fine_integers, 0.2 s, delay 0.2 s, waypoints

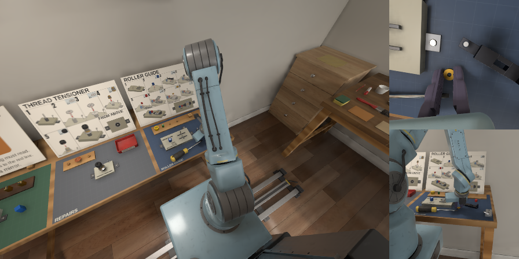R 448 -127 15, 38 13 -92, 33 -94 0, 16. Camera 6 148 713, 55 -30 -78, -48 -88 0
44798,-12672,1463,-29670,-5095,-6224,1643

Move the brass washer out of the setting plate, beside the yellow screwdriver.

44802,-12665,1477,-29642,-5181,-6200,2658
